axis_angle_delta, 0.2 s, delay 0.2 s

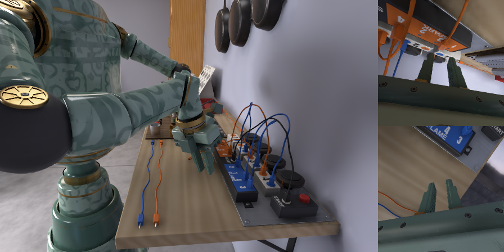R 460 -158 928, 28 12 -95, 83 -53 17, 21. L 499 139 902, 63 42 -66, -58 81 -4, 27. Base. Camera 463 -630 1214, -10 93 -34, 99 11 3

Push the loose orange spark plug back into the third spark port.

right position: 0.0 0.0 0.0; rotation: -0.58 0.21 -0.79 0.1
left position: 0.5 0.1 -1.2; rotation: 0.65 -0.20 -0.73 6.9
base: 0.0 0.0 0.0
